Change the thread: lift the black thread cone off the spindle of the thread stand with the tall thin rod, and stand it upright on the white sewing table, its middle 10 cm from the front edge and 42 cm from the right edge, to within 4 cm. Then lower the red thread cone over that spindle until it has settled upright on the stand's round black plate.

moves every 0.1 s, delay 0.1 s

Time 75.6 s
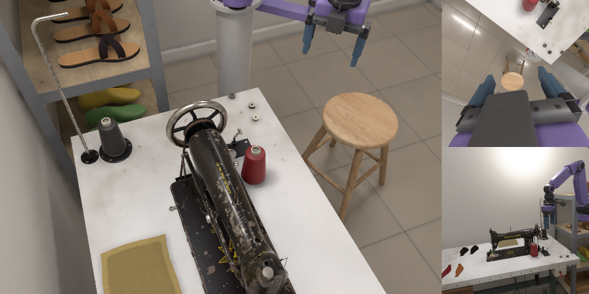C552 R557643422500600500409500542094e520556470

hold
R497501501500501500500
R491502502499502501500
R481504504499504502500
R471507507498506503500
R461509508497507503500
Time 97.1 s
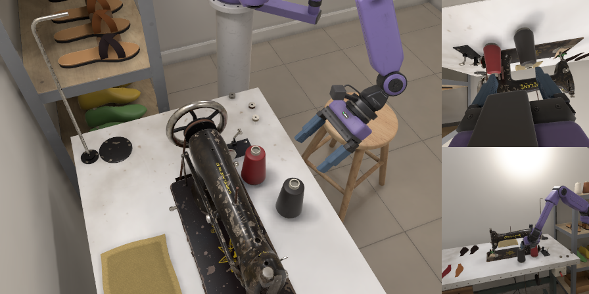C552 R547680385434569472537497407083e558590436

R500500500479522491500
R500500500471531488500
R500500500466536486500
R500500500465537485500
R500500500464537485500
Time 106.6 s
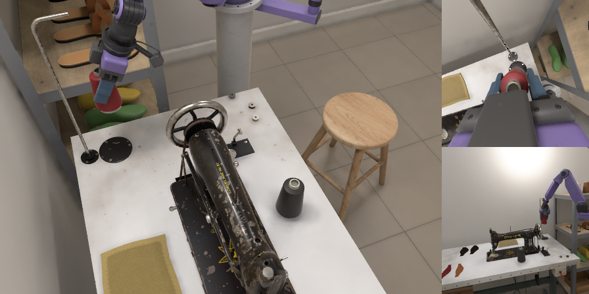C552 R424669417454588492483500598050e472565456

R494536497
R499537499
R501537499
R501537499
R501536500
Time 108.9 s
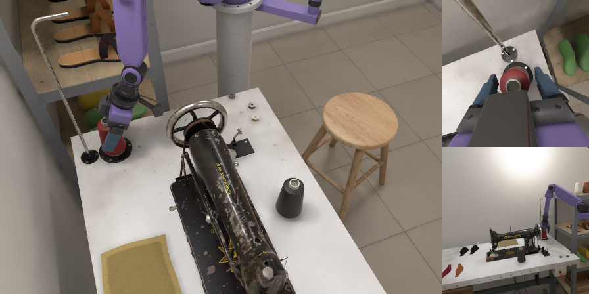C552 R426698416454588491483500598085e461585438

R522466503500500500505
R525460505
R525459505501500500504
R523463504
R518472504
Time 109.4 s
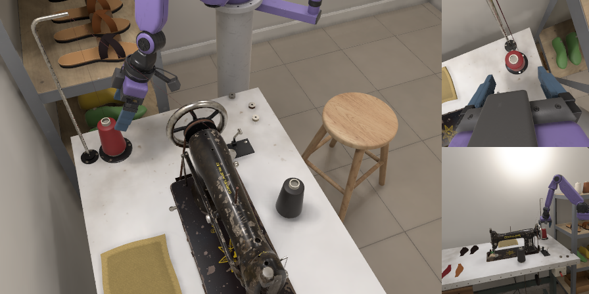C552 R439677419454588492482500598094e476567449

R511482503
R506490501
hold
hold
hold
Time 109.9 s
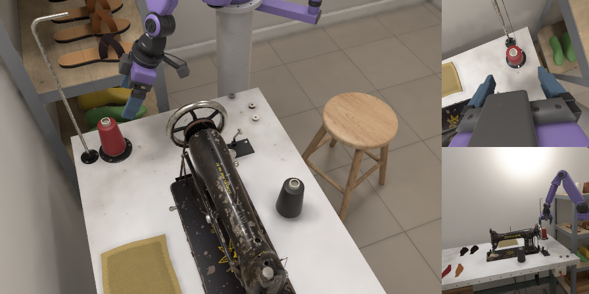C552 R441673419454588492482500598094e480564453

hold
R500500500
hold
hold
hold
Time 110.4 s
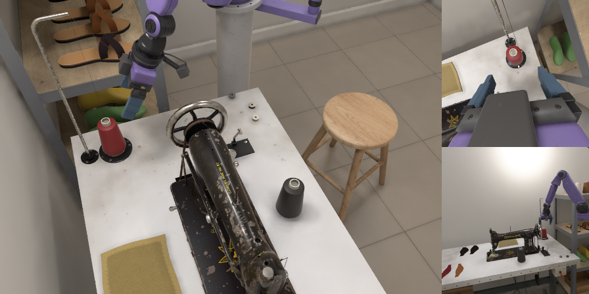C552 R441673419454588492482500598094e480564453

hold
hold
hold
hold
hold
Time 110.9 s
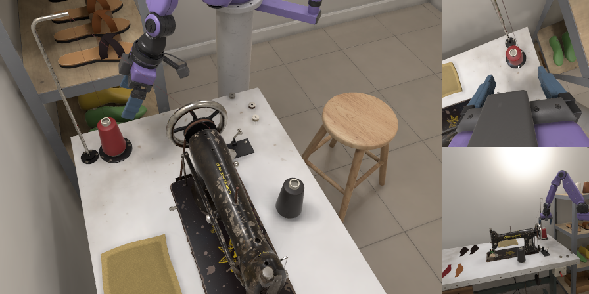C552 R441673419454588492482500598094e480564453

done
